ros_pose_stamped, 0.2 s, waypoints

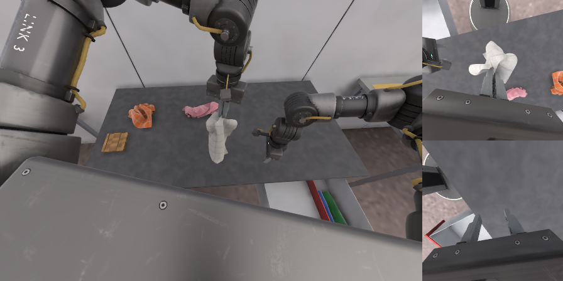R 428 -175 931, 0 0 -100, 100 0 0, 51. L 448 43 1140, -14 1 -99, 17 99 -1, 4. Base. Head 12 60. Camera 116 15 1524, 49 10 -87, 21 -98 0
right_pose: {position: {x: 0.4282, y: -0.1752, z: 0.9308}, orientation: {x: -0.706, y: -0.708, z: 0.000, w: 0.002}}
right_gripper: {position: 0.0507}
left_pose: {position: {x: 0.4475, y: 0.0434, z: 1.1403}, orientation: {x: -0.083, y: -0.994, z: -0.002, w: 0.070}}
left_gripper: {position: 0.0039}
base: {forward: 0.0000, left: 0.0000, turn_left: 0.000}
head: {pan: 0.210, tilt: 1.048}

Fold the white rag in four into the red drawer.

right_pose: {position: {x: 0.4276, y: -0.1765, z: 0.9316}, orientation: {x: -0.706, y: -0.708, z: -0.001, w: 0.002}}
left_pose: {position: {x: 0.4472, y: 0.0426, z: 1.1405}, orientation: {x: -0.082, y: -0.994, z: -0.002, w: 0.070}}
left_gripper: {position: 0.0001}
base: {forward: 0.0000, left: 0.0000, turn_left: 0.072}
